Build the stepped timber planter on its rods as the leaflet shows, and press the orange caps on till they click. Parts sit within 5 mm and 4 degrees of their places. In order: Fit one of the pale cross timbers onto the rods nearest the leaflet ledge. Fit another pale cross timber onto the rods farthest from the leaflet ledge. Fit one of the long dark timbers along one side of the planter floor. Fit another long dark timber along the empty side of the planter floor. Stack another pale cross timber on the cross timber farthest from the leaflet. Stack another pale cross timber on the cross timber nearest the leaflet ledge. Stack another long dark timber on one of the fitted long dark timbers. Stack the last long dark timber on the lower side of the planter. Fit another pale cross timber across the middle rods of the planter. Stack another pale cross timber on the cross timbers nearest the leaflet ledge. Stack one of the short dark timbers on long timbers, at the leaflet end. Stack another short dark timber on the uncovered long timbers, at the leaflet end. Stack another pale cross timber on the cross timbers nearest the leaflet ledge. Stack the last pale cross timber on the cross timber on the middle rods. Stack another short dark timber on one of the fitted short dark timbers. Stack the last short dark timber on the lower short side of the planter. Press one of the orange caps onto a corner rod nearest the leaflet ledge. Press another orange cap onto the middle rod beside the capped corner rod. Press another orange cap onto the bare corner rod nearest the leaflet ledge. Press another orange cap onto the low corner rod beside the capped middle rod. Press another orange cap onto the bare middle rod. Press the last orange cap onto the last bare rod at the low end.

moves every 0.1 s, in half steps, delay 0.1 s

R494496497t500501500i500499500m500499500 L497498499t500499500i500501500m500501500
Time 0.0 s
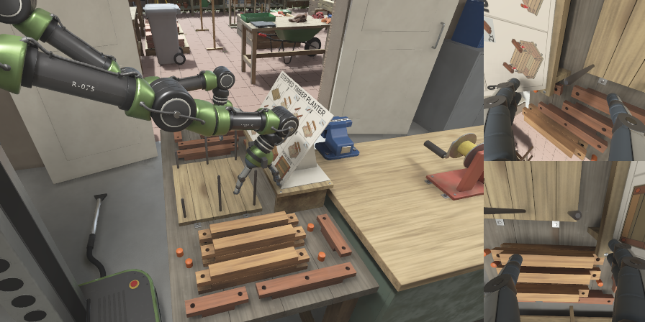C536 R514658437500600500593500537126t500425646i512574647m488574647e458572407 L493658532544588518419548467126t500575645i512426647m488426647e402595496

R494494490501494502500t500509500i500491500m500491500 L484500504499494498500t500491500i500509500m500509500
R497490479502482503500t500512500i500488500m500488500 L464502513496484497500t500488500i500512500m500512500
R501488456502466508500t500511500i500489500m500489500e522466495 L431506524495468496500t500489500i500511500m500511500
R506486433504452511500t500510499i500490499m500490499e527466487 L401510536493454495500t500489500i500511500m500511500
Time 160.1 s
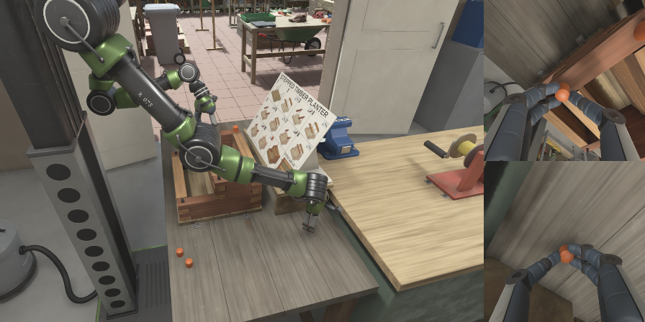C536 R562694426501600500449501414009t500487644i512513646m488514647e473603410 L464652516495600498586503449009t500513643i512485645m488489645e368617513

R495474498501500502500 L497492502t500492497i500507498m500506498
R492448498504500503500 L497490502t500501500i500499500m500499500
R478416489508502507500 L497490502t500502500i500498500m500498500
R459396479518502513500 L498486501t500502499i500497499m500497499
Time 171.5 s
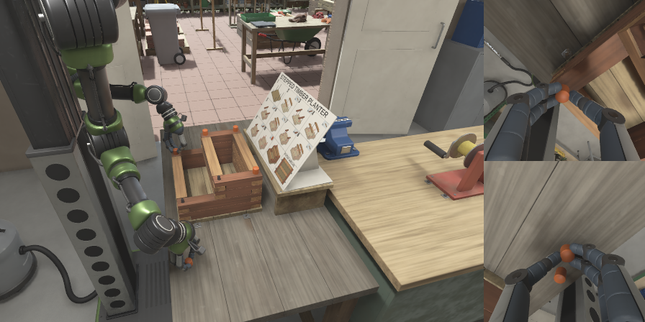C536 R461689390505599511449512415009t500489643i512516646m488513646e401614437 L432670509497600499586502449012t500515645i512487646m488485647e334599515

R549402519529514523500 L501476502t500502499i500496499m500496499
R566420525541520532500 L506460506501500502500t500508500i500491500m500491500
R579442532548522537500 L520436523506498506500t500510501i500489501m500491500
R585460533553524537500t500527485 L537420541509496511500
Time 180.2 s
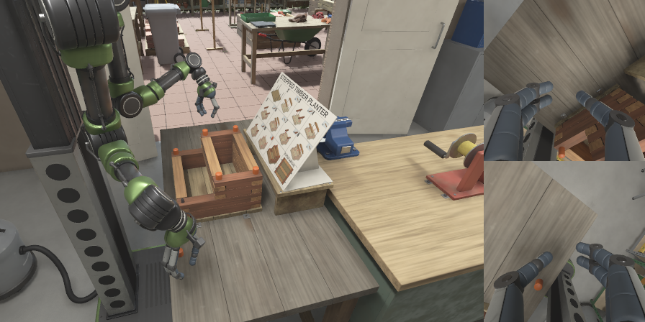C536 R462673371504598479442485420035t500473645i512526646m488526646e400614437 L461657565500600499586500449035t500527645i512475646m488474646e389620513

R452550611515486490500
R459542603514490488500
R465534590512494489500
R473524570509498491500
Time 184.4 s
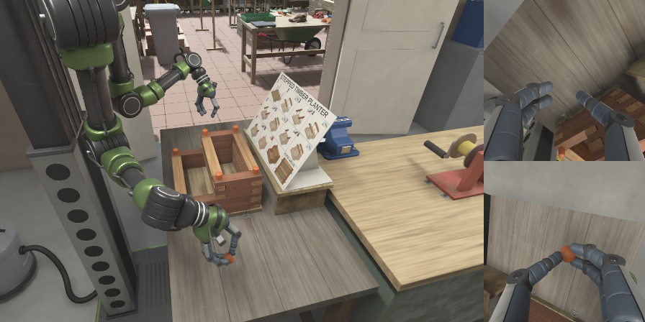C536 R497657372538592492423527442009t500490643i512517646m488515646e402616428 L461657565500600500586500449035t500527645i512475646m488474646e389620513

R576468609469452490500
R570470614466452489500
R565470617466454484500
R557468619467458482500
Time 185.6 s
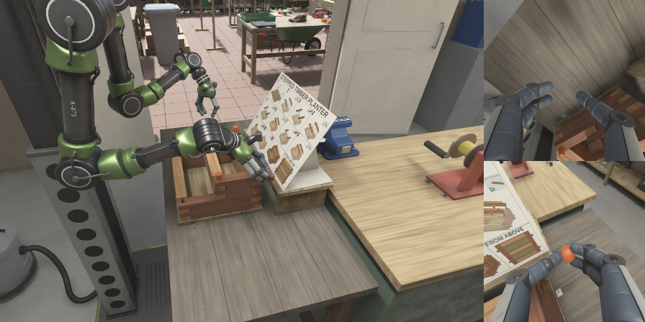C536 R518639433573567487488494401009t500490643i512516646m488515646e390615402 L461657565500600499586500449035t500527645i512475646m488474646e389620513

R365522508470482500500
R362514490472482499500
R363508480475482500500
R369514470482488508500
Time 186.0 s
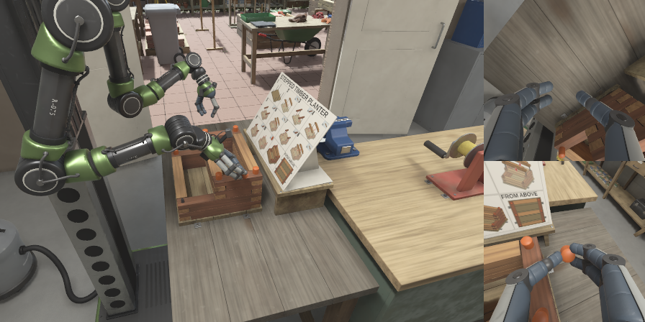C536 R497643435575565484498478403009t500489643i512516646m488515646e377607390 L461657565500600499586500449035t500527645i512475646m488474646e389620513

R379528464492496518500t500525486
R392550471505510534500
R403568485517520548500
R410570506527526556500
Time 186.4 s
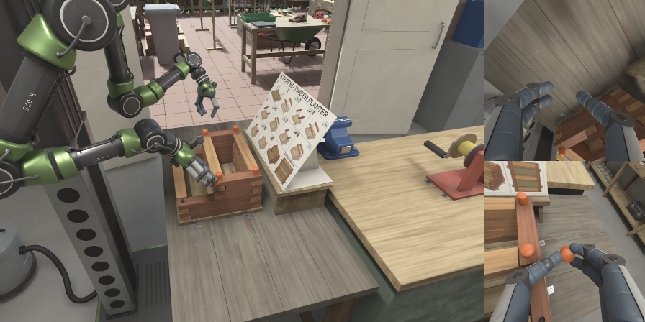C536 R475647429569570482505472404009t500489644i512516646m488515646e367594373 L461657565500600499586500449035t500527645i512475646m488474646e389620513

R414560522533526559500
R420544533535526559500
R426534536535526554500
R444530531528520542500
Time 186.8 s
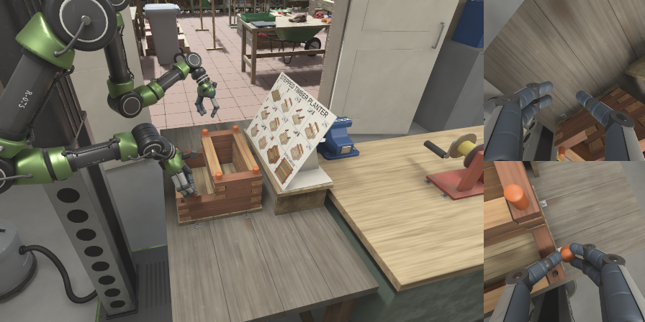C536 R457660433534594490494492401009t500489644i512516646m488515646e364594377 L461657565500600499586500449035t500527645i512475646m488474646e389620513

R462528523520514528500
R480520513510508515500
R491510505
hold
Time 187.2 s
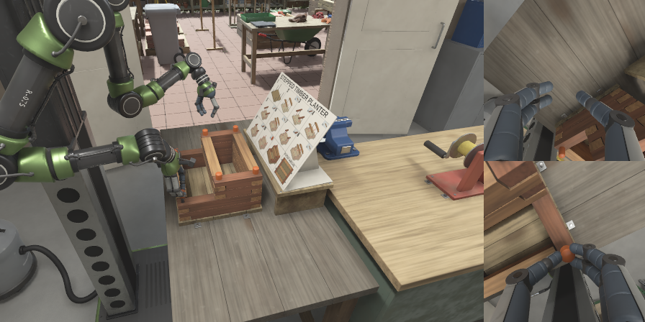C536 R450664437517599499486501401009t500489644i512516646m488515646e364595380 L461657565500600499586500449035t500527645i512475646m488474646e389620513

hold
hold
R498506501499500503500
R499514503496500505500
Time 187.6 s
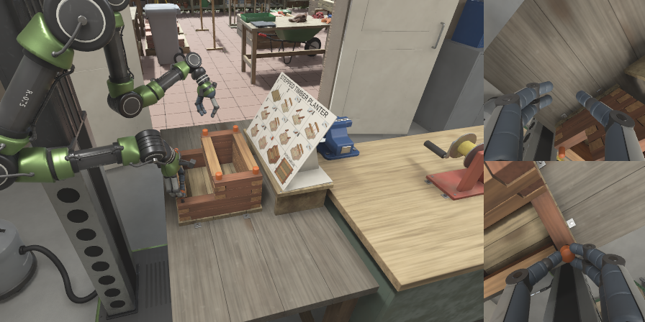C536 R450664437517599499486501401009t500489644i512516646m488515646e363595380 L461657565500600499586500449035t500527645i512475646m488474646e389620513

R499522503
R500526500
R499530498
R499534498
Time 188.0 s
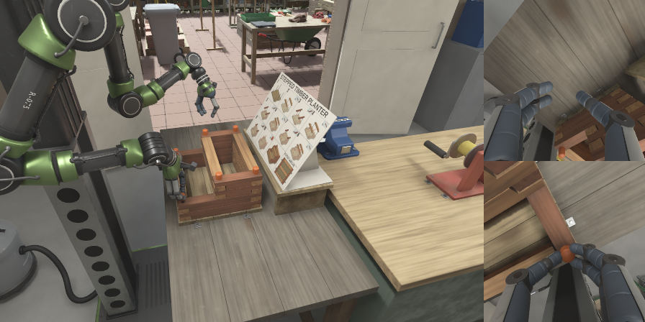C536 R450668437515599497486499401009t500489644i512516646m488515646e366596379 L461657565500600499586500449035t500527645i512475646m488474646e389620513

R498534501
R497534499
R497534499t500528482i500475489m500475488
hold
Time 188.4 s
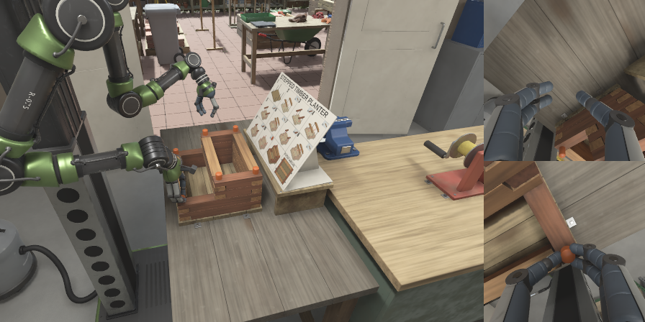C536 R450671437516599497486499401009t500489643i512516645m488515646e367597379 L461657565500600499586500448035t500527645i512475646m488474646e389619513

R497522499
R498510497
R498500497
R496494497
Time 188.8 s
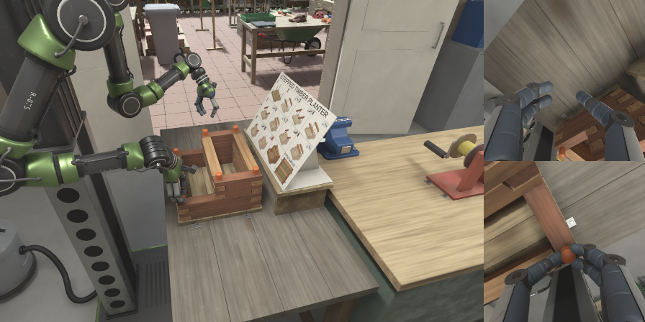C536 R450671437515599497486499401009t500490642i512516645m488515645e367597379 L461657565500600499586500449035t500527645i512475646m488474646e389620513

R497494499
R497494499
hold
hold
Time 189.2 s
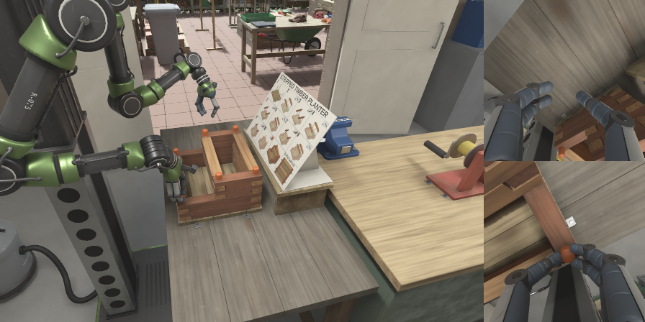C536 R450670437515599497486499401009t500489643i512516646m488515646e367597379 L461657565500600499586500449035t500527645i512475646m488474646e389620513

R497494499t500522488i500481492m500481492
R497492499t500508497i500493498m500493498
R497490499t500499500i500501500m500501500
R497486499t500498500i500502500m500502500
R498474501t500498499i500503499m500503499
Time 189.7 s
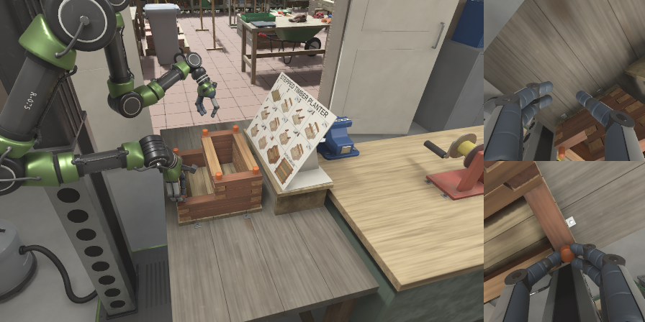C536 R450670437515599497486499401013t500487644i512518646m488516646e366596379 L461657565500600499586500449035t500527645i512475646m488474646e389620513

R497460504500498500500t500497499i500504499m500504499
R494436517500498504500t500490501i500507500m500508500
R490418535501496511500t500489502i500506501m500507501
R480426568503494521500t500491502m500505501
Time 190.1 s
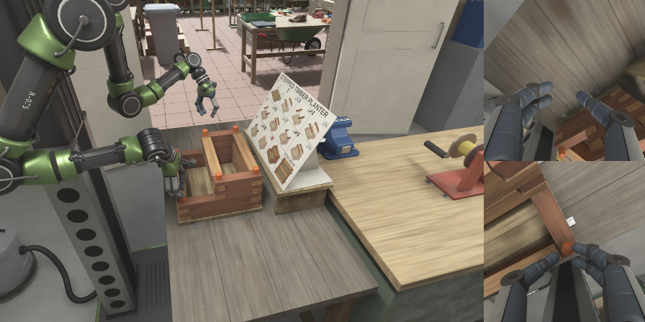C536 R449663438514599497487499401021t500483643i512522646m488520645e367596377 L461657565500600499586500449035t500527645i512475646m488474646e389620513

R473450595505492529500m500503501
R470474615506494527500i500501500
R471488617505500518500t500498500
R479504594503506505500
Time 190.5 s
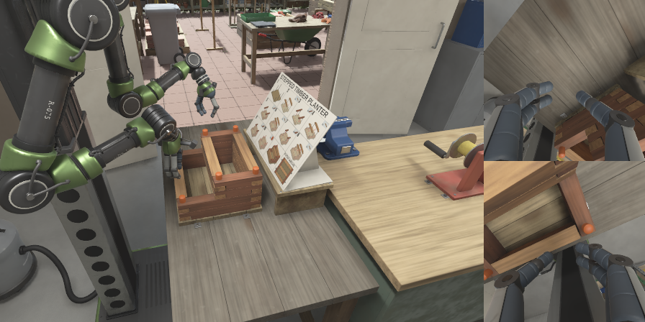C536 R445653456499600500491500400034t500474645i512525646m488525647e391607373 L461657565500600500586500449035t500527645i512475646m488474646e389620513

R488516561502508495500
R493516529501506493500
hold
hold
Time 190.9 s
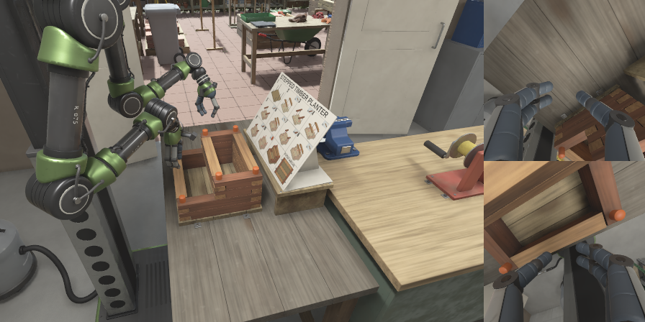C536 R443655466500600500487500401036t500473645i512526646m488526647e400610373 L461657565500600499586500449035t500527645i512475646m488474646e389620513

R499500498
hold
hold
hold
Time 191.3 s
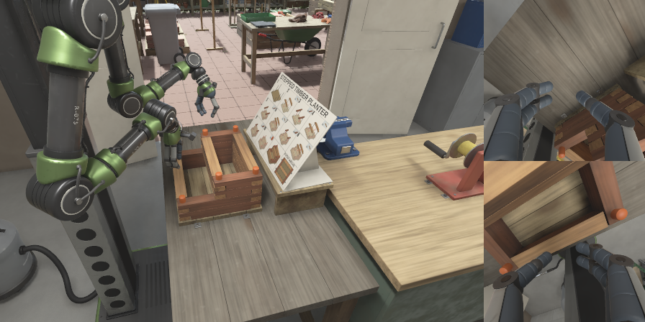C536 R442655466501600501487501401036t500473645i512526646m488526647e401610372 L461657565500600499586500449035t500527645i512475646m488474646e389620513

hold
hold
hold
hold
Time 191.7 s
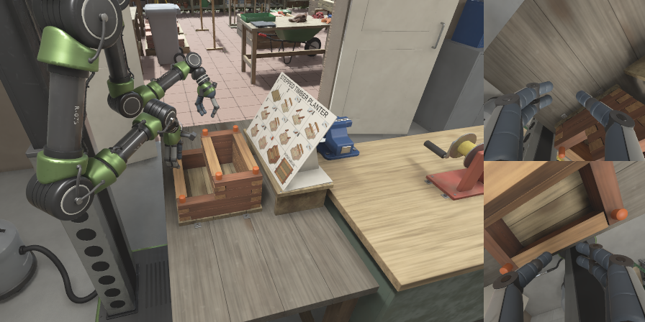C536 R443655466501600501487501401036t500473645i512526646m488526647e401610372 L461657565500600499586500449035t500527645i512475646m488474646e389620513

hold
hold
hold
hold
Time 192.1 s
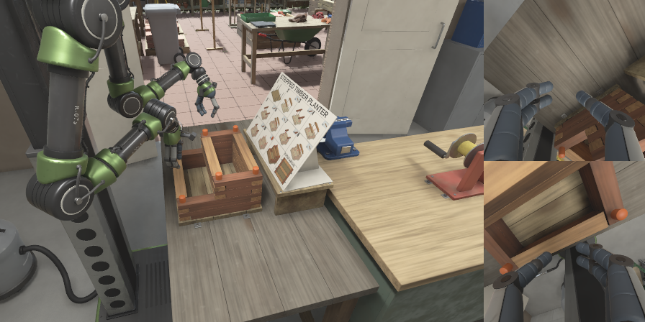C536 R443655466501600501487501401036t500473645i512526646m488526647e400610372 L461657565500600499586500449035t500527645i512475646m488474646e389620513

done
